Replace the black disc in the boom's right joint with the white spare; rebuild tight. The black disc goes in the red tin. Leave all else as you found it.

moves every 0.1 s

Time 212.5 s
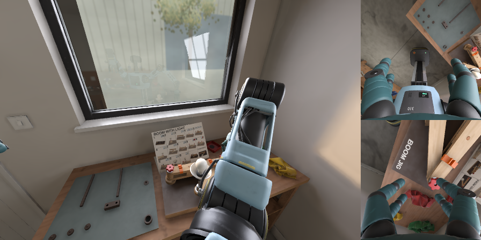C526 R577622389500600500428500569060t518461631i519538631m481538631r481462631e554522330 L416531277500600500546500589112t519566631i519434631m481434631r481566631e438513213

done
